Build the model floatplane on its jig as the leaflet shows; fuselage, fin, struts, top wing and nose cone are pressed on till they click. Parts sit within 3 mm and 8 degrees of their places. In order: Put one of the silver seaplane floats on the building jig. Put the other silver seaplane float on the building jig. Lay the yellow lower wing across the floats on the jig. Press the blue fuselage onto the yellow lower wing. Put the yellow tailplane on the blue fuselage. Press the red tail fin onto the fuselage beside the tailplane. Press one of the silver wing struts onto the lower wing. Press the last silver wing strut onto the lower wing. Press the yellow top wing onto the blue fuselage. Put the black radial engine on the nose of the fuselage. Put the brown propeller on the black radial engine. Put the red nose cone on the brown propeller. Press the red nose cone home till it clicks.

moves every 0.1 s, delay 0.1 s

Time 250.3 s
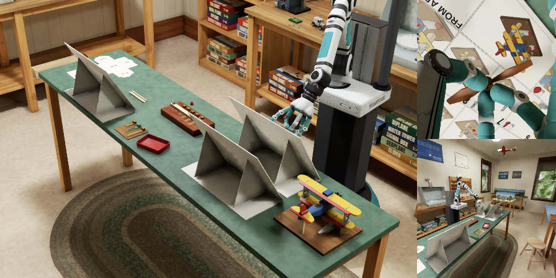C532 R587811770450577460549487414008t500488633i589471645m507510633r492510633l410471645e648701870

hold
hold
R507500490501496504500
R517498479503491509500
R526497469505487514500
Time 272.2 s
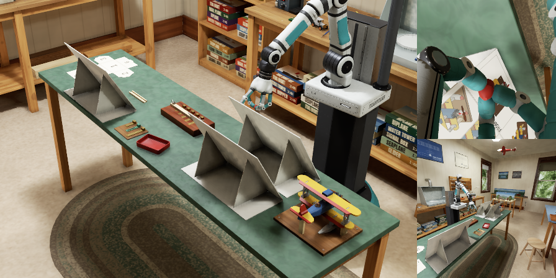C532 R556813820475594479576505435011t500486631i589471645m507511632r492511631l410471645e641700881

R537494452496490508500
R537495452496490508500
R537495452497491509500
R536495451497491509500m494489491r506492494
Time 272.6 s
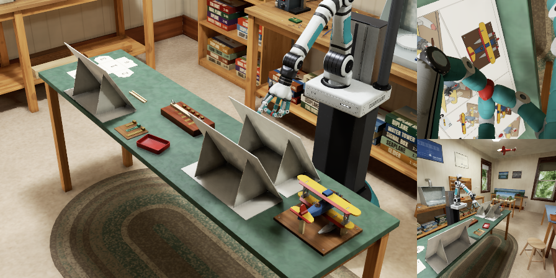C532 R573810798466589470583513446011t500486631i589471645m507511632r492511631l410471645e648699882

R536495451497491509500
R536496451497491510500
R535496450497490511500
R535497450497490511500
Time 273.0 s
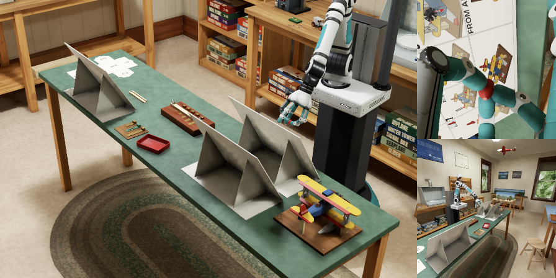C532 R589808777458582462587525457011t500486631i589471645m508511632r493511631l410471645e650699878

R535498450497491511500
R534499449498491512500
R533501448498491513500
R532503448498490515500
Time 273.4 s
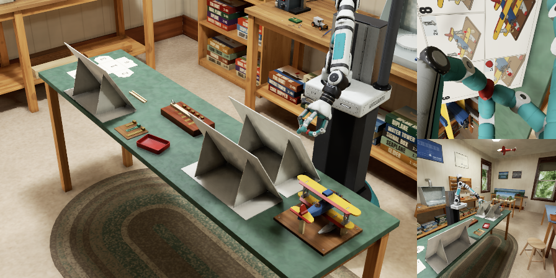C532 R605807754450573454586540468011t500486631i589471645m508511632r493511632l410471645e651701867

R531505448498489517500
R529508447499489520500
R527511446499489523500
R525515446500488525500
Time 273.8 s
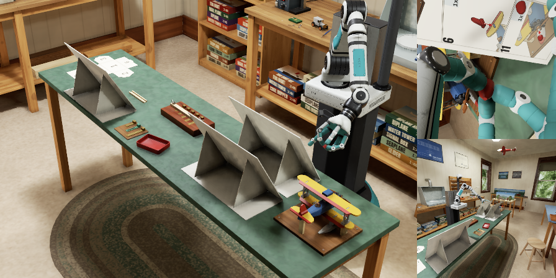C532 R619809731440557444576562481011t500486631i589471645m508511632r493511632l410471645e655708849

R522519447500488528500
R519521449501490530500
R515523453501492531500
R511523457501494530500
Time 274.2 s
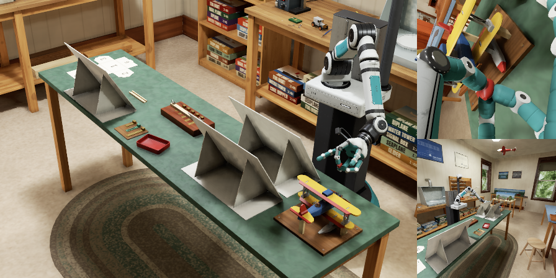C532 R629816708431531435546588492011t500486631i589471645m508511632r493511632l410471645e663725827

R509522460502495528500
R506518464502497525500
R503515470501499521500
R500511477501500515500
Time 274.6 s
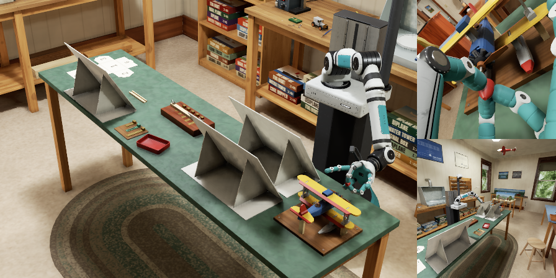C532 R634824690428504431510599496011t500486631i589471645m508511632r493511632l410471645e667750811

R495507484501500509500
R489503488500500505500
R484501488
R484499490
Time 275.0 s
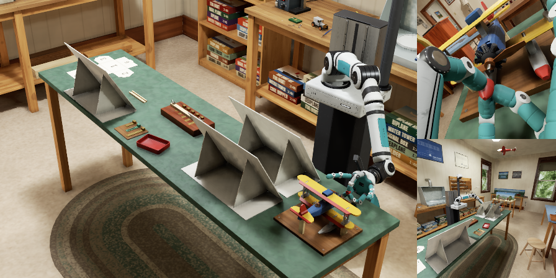C532 R632827683428496431497600497011t500486631i589471645m508511632r493511632l410471645e667764806

R490499496
hold
Rm495488490r505492494
hold
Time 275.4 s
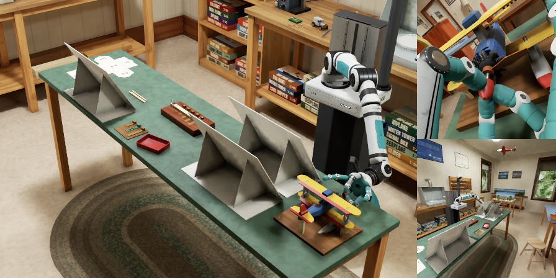C532 R629827681428496431497600497011t500486631i589471645m508511632r493511632l410471645e665767805

hold
hold
R500498502
hold
hold
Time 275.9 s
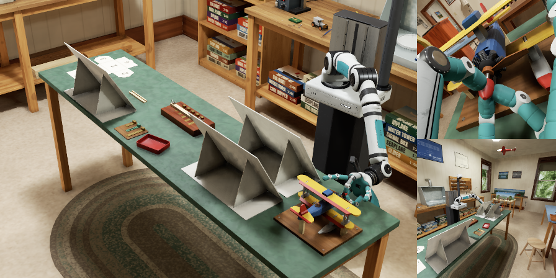C532 R629826681428496431497600497011t500486631i589471645m508510632r493511632l410471645e665766805

hold
R499500500501500501500
R497500499
R495501499500499501500
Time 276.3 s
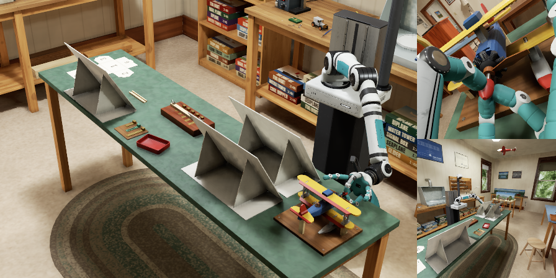C532 R629826681428496431496600498011t500486631i589471645m508510632r493511632l410471645e665766805

R495500498
R495500498
R495499498
R495500498
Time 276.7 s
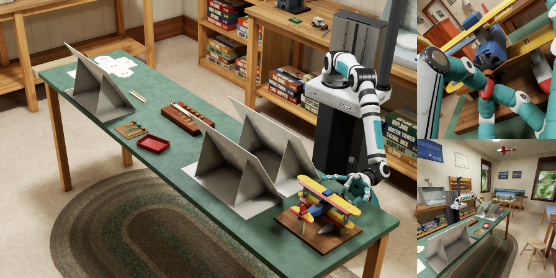C532 R627827679429495430496600498011t500486631i589471645m508510632r493511632l410471645e664767804

R495500498
R496500498
hold
R499499501
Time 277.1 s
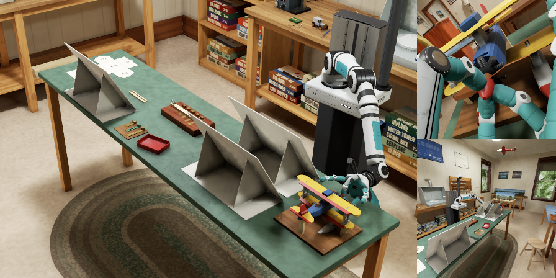C532 R625827678429495430495600498011t500486631i589471645m508510632r493510631l410471645e663768804

hold
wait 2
Rt500507495m496493495r503495497
Rt500501499m499499499r501499499
Rt500499500m500501500r500501500
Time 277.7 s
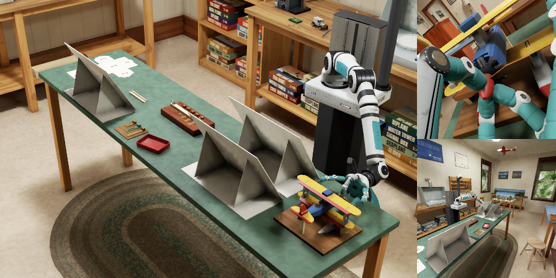C532 R625826678429495430496600498011t500486631i589471645m508510632r493511632l410471645e663768804

Rm501501500
Rt500499500r499501500
Rm501501500
Rt500496499m503503499r497503499
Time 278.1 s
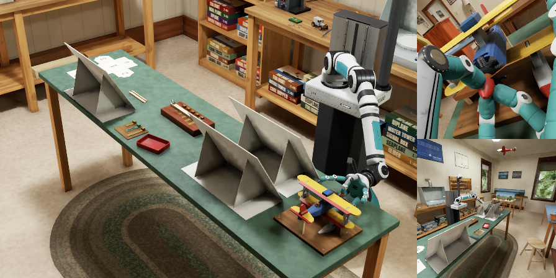C532 R626826678429495430496600498014t500484632i589471645m509512632r492512632l410471645e663768804

Rt500491500i511497494m505507500r494507500l490497494
Rt500493500i515495491r495506500l484495491
Rt500496501i518494488r497504501l486495491
Ri513496491l489496492
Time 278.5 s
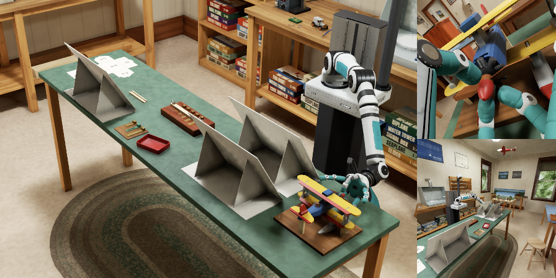C532 R625826678429495430496600498028t500477632i597468641m513517632r487517632l402468640e663768804

Ri510497492l491497493
R502500503
R509500508l496499496
R516500514500500499500i503499497
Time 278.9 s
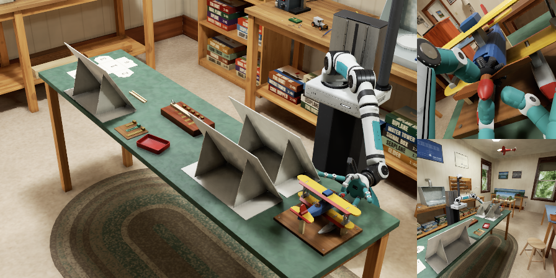C532 R626827679429495430496600498031t500476632i611464631m514519632r487518632l389464631e663768804

R518500516499500498500l499500499
R515498515498500495500l498499498
R509497512495501488500l498499498
R503494509492501482500l496499496
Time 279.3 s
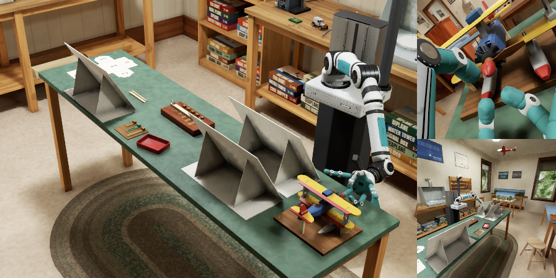C532 R633827685429497430499600496031t500476632i611464631m514519632r487518632l390464632e667762806

R500493507490501476500
R499492507489502473500
R499491508488504471500
R498491508488506471500
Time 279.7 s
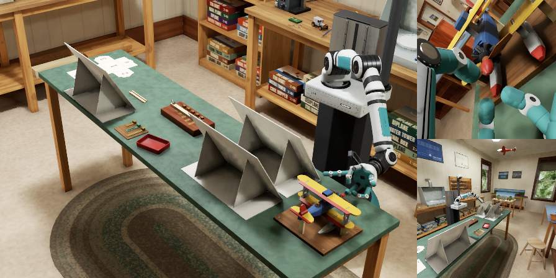C532 R634824688429511431532593482031t500476632i612464630m514519632r487518632l390464632e668752810

R497491507488507471500
R497492506488508471500
R497491506488509471500
R496491507488510472500
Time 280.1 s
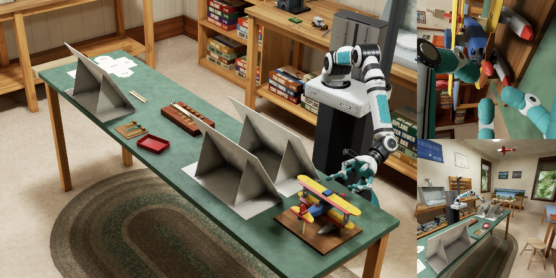C532 R634821691431529434564566461031t500476632i612464630m514519632r487518632l390464632e666742814

R495491507489512472500
R495491507490513472500
R496490508490514473500
R496490509490516474500
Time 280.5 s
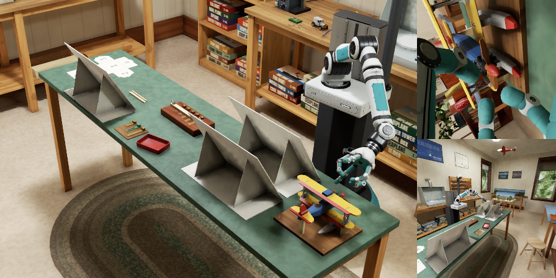C532 R633818694436547439576527441031t500476632i612464630m514519632r487518632l390464632e663735819

R495489509491517474500
R495488510492518475500
R495487512492518476500
R495488513493518477500
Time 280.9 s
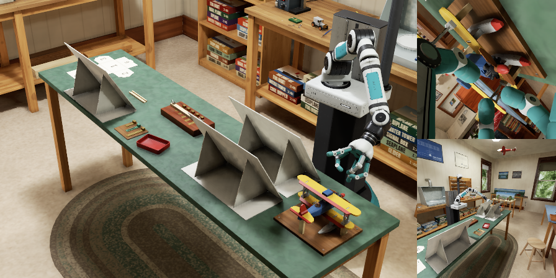C532 R631813698443562447561489421031t500476632i612464630m514519632r487518632l390464632e661729823

R494488513495518480500
R494488513496516483500
R494489513497513487500
R495490511498510491500
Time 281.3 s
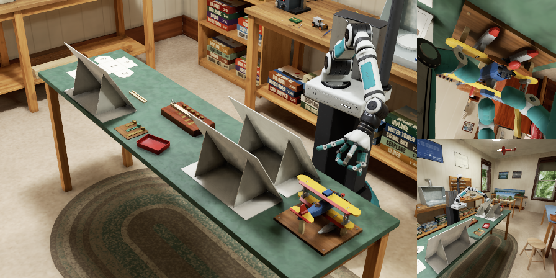C532 R630809703451574455532467411031t500476632i612464630m514519632r487518632l390464632e658725827

R498496506499505495500
R499499502
hold
hold
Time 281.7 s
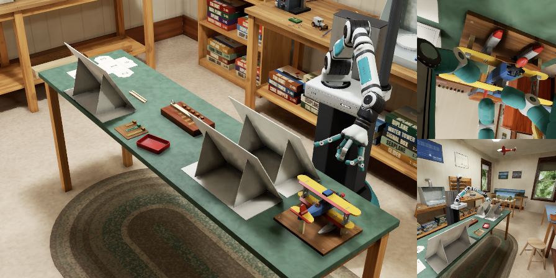C532 R629806706453578458521463409031t500476632i612464630m514519632r487518632l390464632e657723829

B502501500
B509507500
B521516500
B533525501
B542530501
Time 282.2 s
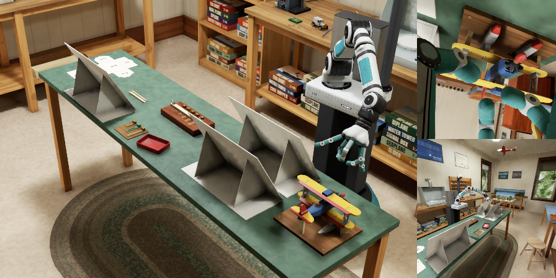C532 R629805702453577457521463410031t500476632i612464630m514519632r487518632l390464632e656723824

B545533499
B543532499
B539528498
R501508494 B532522498
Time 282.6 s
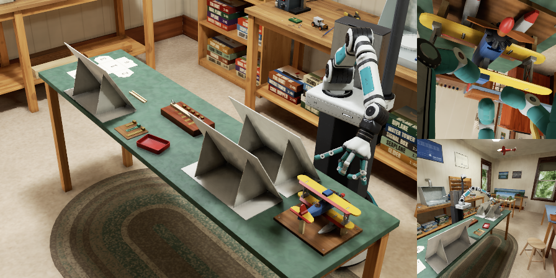C532 R625804680453577457521462410031t500476632i612464630m514519632r487518632l390464632e653723801

B520515499
B507507500
hold
hold
